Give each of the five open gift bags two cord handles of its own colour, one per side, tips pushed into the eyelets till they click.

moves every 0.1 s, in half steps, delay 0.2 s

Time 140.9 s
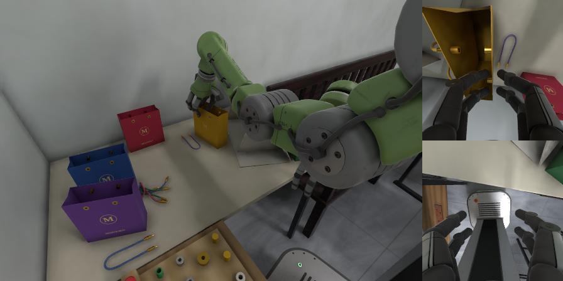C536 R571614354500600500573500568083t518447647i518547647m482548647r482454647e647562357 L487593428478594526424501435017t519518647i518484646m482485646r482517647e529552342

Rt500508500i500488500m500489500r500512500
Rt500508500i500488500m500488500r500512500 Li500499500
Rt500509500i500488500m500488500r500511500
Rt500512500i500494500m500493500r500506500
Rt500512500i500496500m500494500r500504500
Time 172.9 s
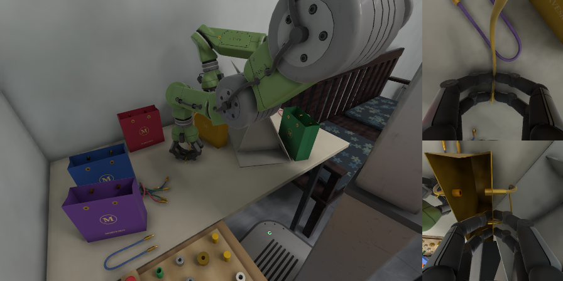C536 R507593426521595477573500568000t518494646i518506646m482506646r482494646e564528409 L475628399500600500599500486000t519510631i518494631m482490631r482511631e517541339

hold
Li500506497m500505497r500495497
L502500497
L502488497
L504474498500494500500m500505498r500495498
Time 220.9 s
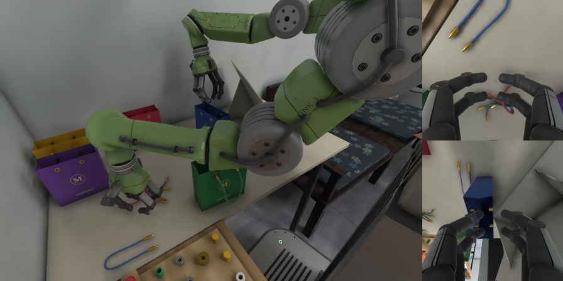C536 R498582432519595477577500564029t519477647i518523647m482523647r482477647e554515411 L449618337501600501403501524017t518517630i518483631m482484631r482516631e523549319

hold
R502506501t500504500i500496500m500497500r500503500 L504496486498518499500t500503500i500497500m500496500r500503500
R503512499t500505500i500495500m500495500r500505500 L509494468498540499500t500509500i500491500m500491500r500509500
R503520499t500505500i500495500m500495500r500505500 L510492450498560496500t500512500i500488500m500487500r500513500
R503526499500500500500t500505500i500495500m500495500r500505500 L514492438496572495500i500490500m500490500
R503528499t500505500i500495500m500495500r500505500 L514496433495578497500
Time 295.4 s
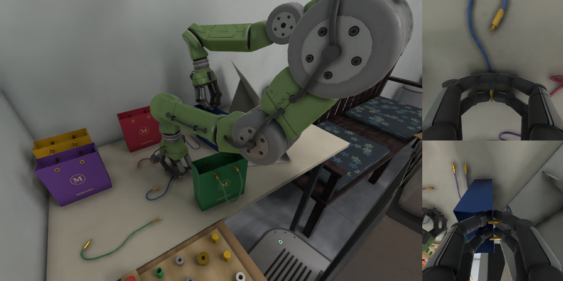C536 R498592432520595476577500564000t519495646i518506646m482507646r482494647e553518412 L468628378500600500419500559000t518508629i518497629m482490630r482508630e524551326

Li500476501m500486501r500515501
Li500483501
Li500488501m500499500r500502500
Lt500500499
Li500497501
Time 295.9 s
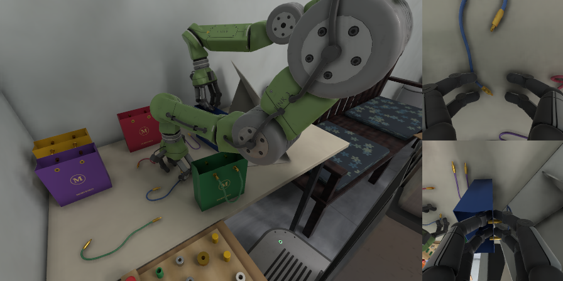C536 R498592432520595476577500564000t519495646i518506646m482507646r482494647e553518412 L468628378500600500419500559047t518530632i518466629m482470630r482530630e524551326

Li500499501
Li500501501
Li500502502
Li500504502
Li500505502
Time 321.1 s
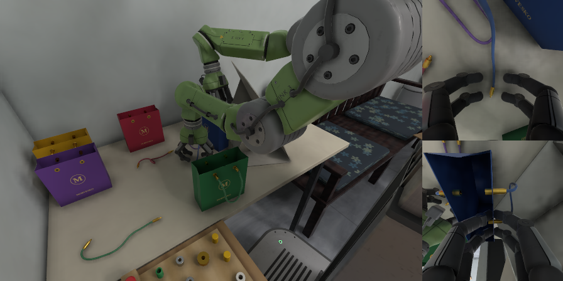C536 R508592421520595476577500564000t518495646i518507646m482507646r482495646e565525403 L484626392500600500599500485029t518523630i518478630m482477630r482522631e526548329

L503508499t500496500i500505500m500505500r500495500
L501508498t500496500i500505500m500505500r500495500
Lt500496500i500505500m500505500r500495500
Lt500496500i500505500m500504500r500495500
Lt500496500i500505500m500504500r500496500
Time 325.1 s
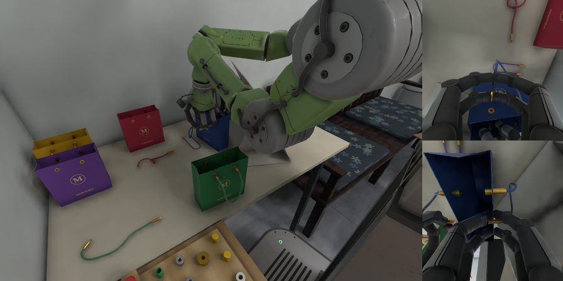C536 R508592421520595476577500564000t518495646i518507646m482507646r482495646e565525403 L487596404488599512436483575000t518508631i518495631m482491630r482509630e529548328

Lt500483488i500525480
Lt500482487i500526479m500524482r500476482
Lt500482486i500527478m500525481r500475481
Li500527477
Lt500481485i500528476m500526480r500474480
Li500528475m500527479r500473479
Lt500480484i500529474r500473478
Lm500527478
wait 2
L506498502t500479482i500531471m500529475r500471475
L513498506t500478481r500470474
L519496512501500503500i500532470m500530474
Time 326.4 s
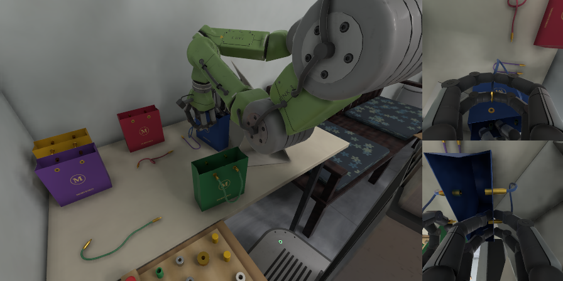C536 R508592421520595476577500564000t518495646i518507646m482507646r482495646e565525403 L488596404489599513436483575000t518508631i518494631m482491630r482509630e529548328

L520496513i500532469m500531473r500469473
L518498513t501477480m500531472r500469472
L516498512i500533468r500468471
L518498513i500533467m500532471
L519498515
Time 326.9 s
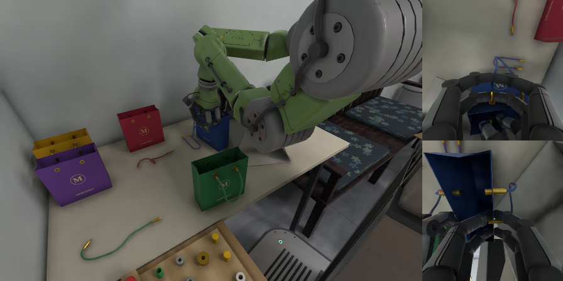C536 R508592421520595476577500564000t518495646i518507646m482507646r482495646e565525403 L492596408488598513436482575000t518508631i518495631m482491630r482509630e529548329

L519498512t501477479
L517498511
Rt500513493r500518490
L512500507
Rt500512494m500474486r500516491
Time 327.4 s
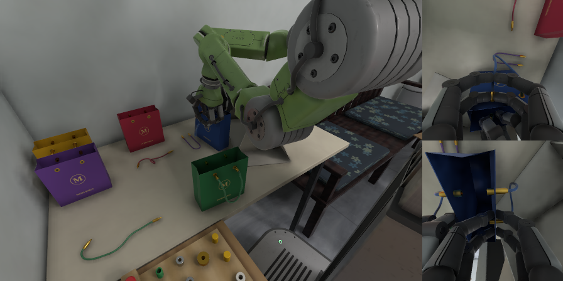C536 R509593422520595476577499564000t518497646i518509647m482510646r482498646e565525403 L494595410487598513436482575000t519507631i518495631m482491630r482509630e529548331

Rt500514493m500476488r500519488
hold
Lt499477481i500533468m500532472r500468472
L506502502t499478482i500532470m500530474r500469474
L501502498t500479482i500531471m500530475r500470475
L499502494t501479483i500530472m500529476r500471476
L497502493i500530473m500529477
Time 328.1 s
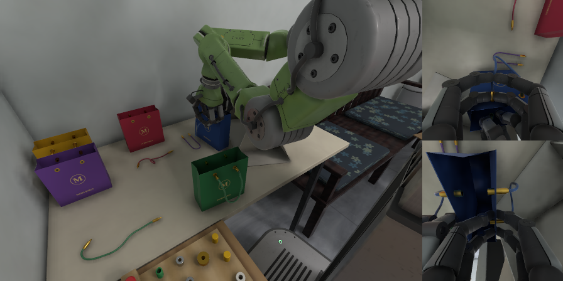C536 R509593422520595476577499564000t518498646i518510647m482510647r482498645e565525403 L494596410488598513436482575000t518507631i518495631m482491630r482509630e529548331

Lt500480483m500528477r500472477
L499500497i500529473
hold
L501498498500500500500i500529474m500528478
Lt501480484
hold
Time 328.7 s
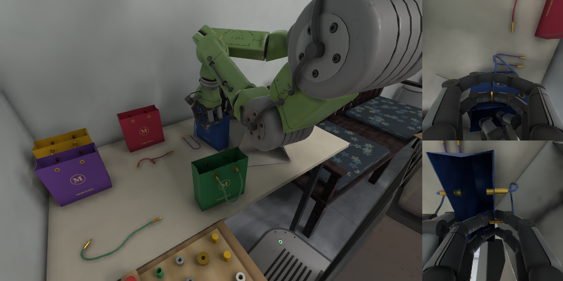C536 R508592421520595476577500564000t518497646i518509647m482509646r482497646e565525403 L493596409488598513436482575000t518507631i518495631m482491630r482509630e529548330

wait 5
Rt500510494i500483492m500484493r500515492 Lt500481484i500528475m500527478r500473478
Rt500503498i500495498m500495498r500505498 Lt500489489i500518484m500518486r500482486
Rt500499500i500501500m500501500r500499500 L503500499t500504496i500498495m500500496r500500496
Rt500499500i500501500m500501500r500499500 Lt500514500i500484499m500488500r500512500
Rt500499500i500502500m500502500r500499500 Lt500515502i500482501m500486501r500514501
R501500498t500498500i500502500m500502500r500498500 Lt500511502i500484502m500487502r500513502
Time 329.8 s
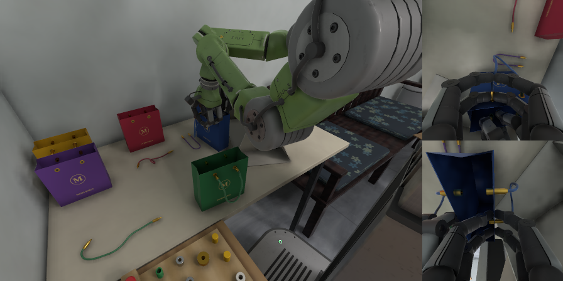C536 R508592421520595476577500564000t518495646i518510647m482510647r482495646e565525403 L493596409488598513436482575000t518509630i518495630m482491630r482509630e529548330

Rt500492500i500506500m500506500r500493500 Lt500503500i500494501m500494501r500506501
Rt500487500i500511500m500511500r500487500 Lm500499500r500501500
Rt500486500i500512500m500513500r500485500
Rt500490500i500507500m500508500
Rt500494500m500502500
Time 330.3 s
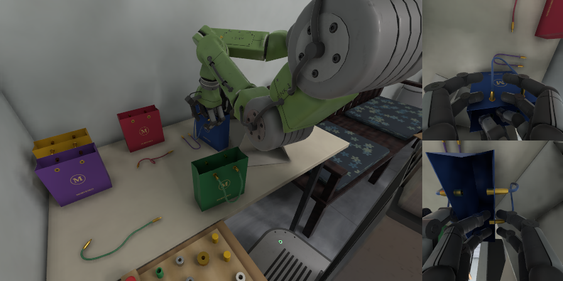C536 R508593421520595476577500564013t518487646i518516647m482516647r482489646e565525403 L493596409488598513436482575029t518522631i518477631m482477630r482523630e529548330

Rt500496500r500497500
hold
Lr500499500
hold
hold
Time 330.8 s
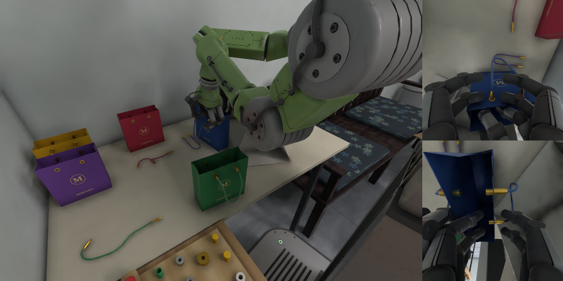C536 R508593421520595476577500564030t518477646i518523647m482523647r482477646e565525403 L493596409489598513436482575028t518522631i518478631m482478630r482522630e529548330

R501492498 L502496497
R501474498 L498480492499502502500
R499454502 L494466484499510502500
R498434511 L486458477500534504500
R497426527 L481462474498558506500
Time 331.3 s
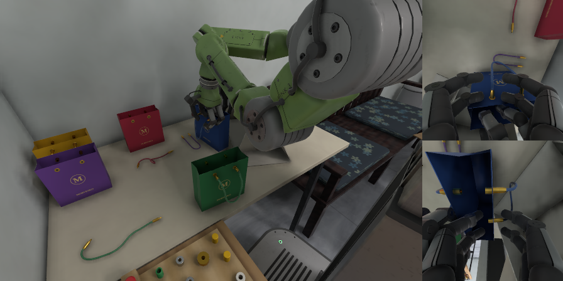C536 R508591421520595476577500564031t518476646i518523647m482523647r482477646e565525403 L493594408489598513436482575028t518522631i518478631m482478630r482522630e529548330

R491432563 L487476483497572508500
R485448590500498500500t500501500 L499492497496576510500
R487460589 L511504512495576508500
R492472566 L524506522492576509500
R497484534t500501500 L529500525491576511500
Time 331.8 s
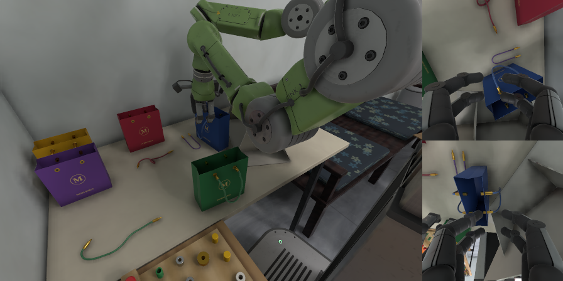C536 R506574434520595476576501564031t518476646i518523647m482523647r482477646e560513410 L490587404491598518482481597028t518522631i518478631m482478630r482522630e529546327

L527492524490576512500
R505498496 L524486522489574514500
L523482519490570515500
L515484517494558513500
L511488512496544510500
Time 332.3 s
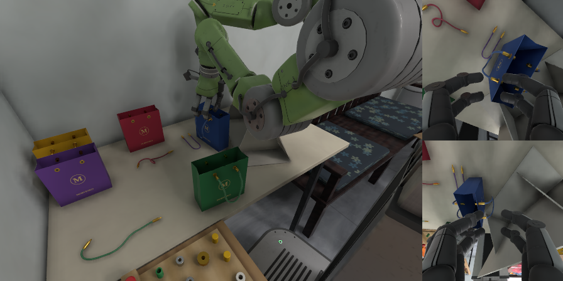C536 R504570443520595476576501565030t518477646i518523647m482523647r482477646e557508415 L496587411492599514551492586028t518522631i518478631m482478630r482522630e529543332

L506492506498524506500
hold
hold
hold
hold
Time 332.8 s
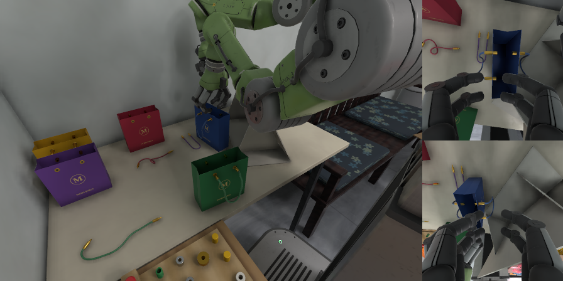C536 R504571443520595476576500565030t518477646i518523647m482523647r482477646e557508415 L498584413489598514577500564028t518522631i518478631m482478630r482522630e529541334

hold
hold
hold
hold
hold
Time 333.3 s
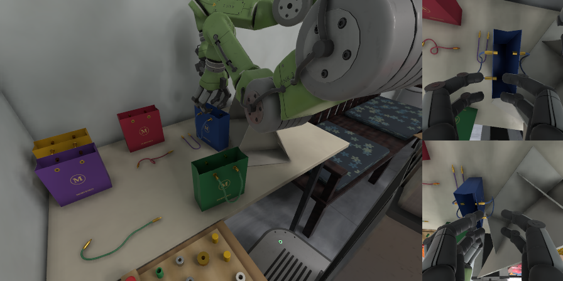C536 R504571443520595476576500565030t518477646i518523647m482523647r482477646e557508415 L498584413489598514576500565028t518522631i518478631m482478630r482522630e529541334

hold
L503506499t500498500i500502500m500502500r500498500
L504514498t500495500i500505500m500505500r500495500
L504524498i500505500
L504532498t500496500i500505500m500505500r500495500
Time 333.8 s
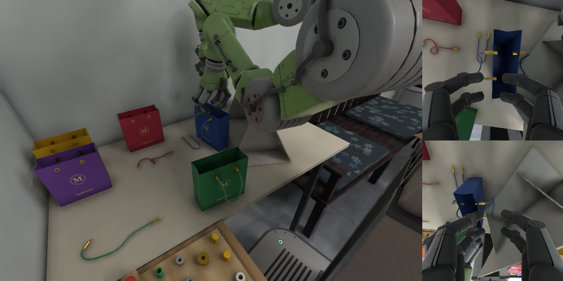C536 R504570443520595476576500565030t518477646i518523647m482523647r482477646e557508415 L498584413489598514576500565028t518522631i518478631m482478630r482521630e529541334

L501536498t500497500i500505500m500505500r500495500
L501532498500500500500i500505500m500505500r500495500
L501526498t500497500i500505500m500505500r500495500
L501520498t500496500i500505500m500505500r500495500
L501510498t500496500i500505500m500505500r500495500
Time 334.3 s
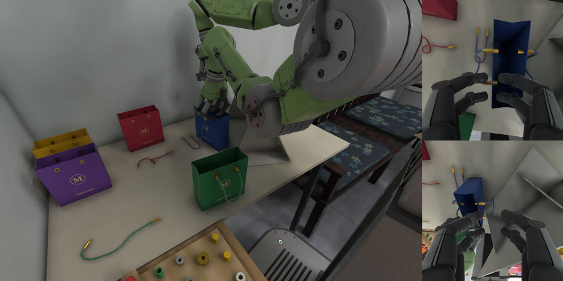C536 R504571443520595476576500565030t518477646i518523647m482523647r482477646e557508415 L498593413489598513576500565014t518516631i518486631m482486630r482514630e530544332

Lt500496500i500505500m500505500r500495500
Lt500496500i500505500m500505500r500495500
Lt500496500i500505500m500505500r500499500
Lt500495500i500500499m500499500r500500499
L503498499t500500499i500502499m500502499r500498499
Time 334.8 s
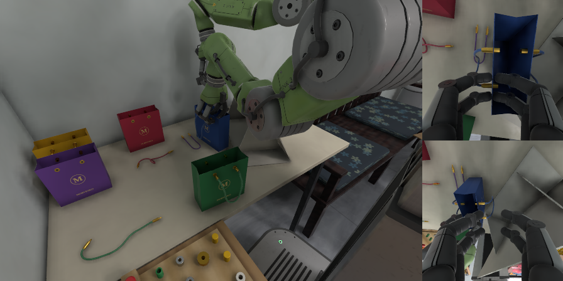C536 R504571443520595476576500565030t518477646i518523647m482523647r482477646e557508415 L498596413489598513576500565001t518510631i518492631m482492631r482508631e530544332

L503484499t500497496i500507495m500507495r500492495
L500466496500498500500t500494495i500514492m500513492r500487493
L490452482500490500500t500491494i500515490m500515491r500485491
L480448461500480500500
L462464429500460500500r500485491
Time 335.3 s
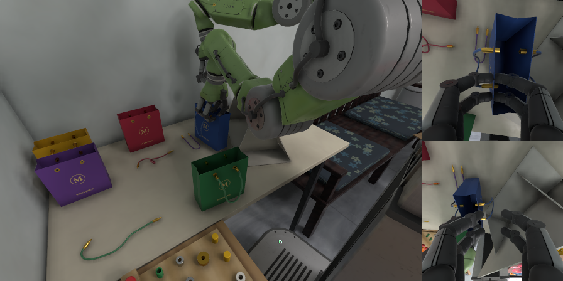C536 R504571443520595476576500565030t518477646i518523647m482523647r482477646e557508415 L498592413489598513576500565000t518508630i518494630m482493630r482507630e530544332

R502498494500504500500 L446486402499444502500m500514491
R498498470500516500500 L436496391497438501500
R493500444499532502500 L431498392498440499500
R491502414498552503500 L427500395500442500500
R490502392498566503500 L424500395499444502500
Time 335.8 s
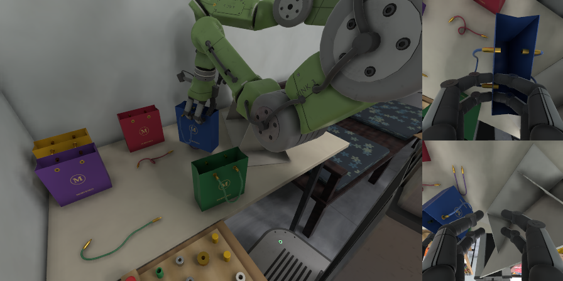C536 R504570440519595475579500561030t518477646i518523647m482523647r482477646e558509414 L487585393485599508546500589000t518507630i518494630m482494630r482507631e532543322

R491502383498570503500 L422500399496446502500
R493502380498568503500 L418498401497448501500
R496504379498568503500 L415500403499450502500
R498502380498566503500 L413500405498452503500
R503500379498564503500 L411500408496456502500
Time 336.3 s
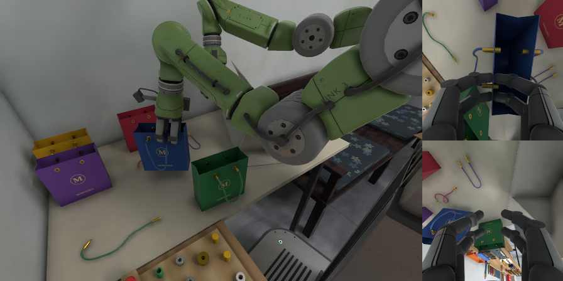C536 R500571412499595469600504509030t518477646i518523647m482523647r482477646e570526400 L466585366484599500497500600000t518507630i518494630m482494630r482507631e533543318

R509500380499562502500 L410498414497460501500
R517500380497560501500 L409498423499466502500
R523500382497558501500 L411500432499472502500
R531504384498556499500 L414506441499478502500
R538510387497556498500e548514473 L421514452498482503500
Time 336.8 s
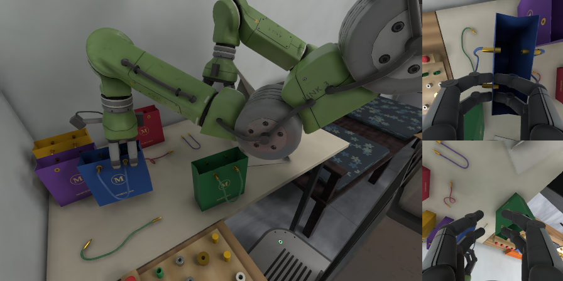C536 R501572380480595476588506452030t518477646i518523647m482523647r482477646e584541386 L442585343485599494460500592000t518507630i518494630m482494630r482507631e521542321

R551522397493556496500 L445530467498488503500
R559534414492554495500 L470542481499494502500
R547540445493538496500 L488538493501498503500
R529536473495520497500 L498526499
R513522491497508498500 L502514501
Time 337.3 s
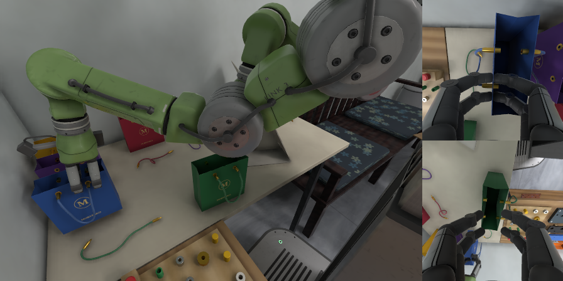C536 R511577352473595486553503415030t518477646i518523647m482523647r482477646e598547380 L425592332487599491447501585000t518507630i518494630m482494630r482507631e508542322

L502504501
hold
R502500501
hold
hold
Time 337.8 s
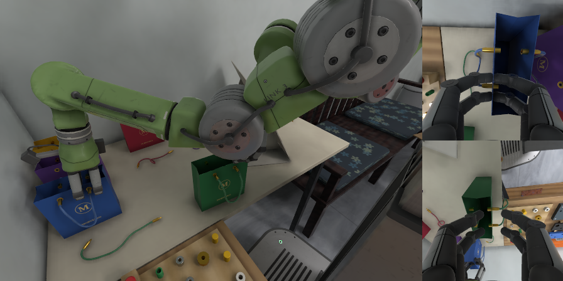C536 R515582349473595486545500411030t518477646i518523647m482523647r482477646e601548380 L424596332486599491447500585000t518507630i518494630m482494630r482507630e508543322

hold
hold
hold
hold
Lt501493496i500513492m500514490
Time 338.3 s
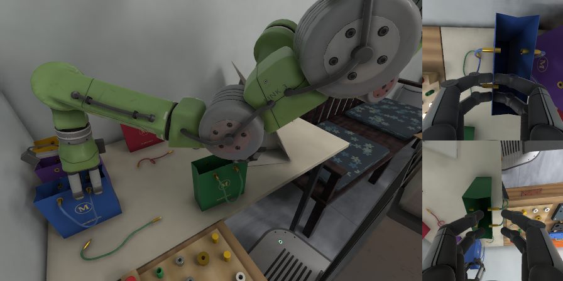C536 R515582349473595486545500411030t518477646i518523647m482523647r482477646e601548380 L424596332485599491447500585000t518507630i518494630m482494630r482507630e508543322

hold
R503500499t500502500i500497499m500498500r500501500 Lt500494496i500511493m500512492r500487492
R502504501t500504500i500494499m500495500r500504500 Lt500498499i500504498m500505498r500495498
R500510500500502500500t500504500m500495500 Lt499500500i500499500m500500501r500500501
R499520502t500504500i500495500m500495500r500504500 Lt500501500m500499500r500501500
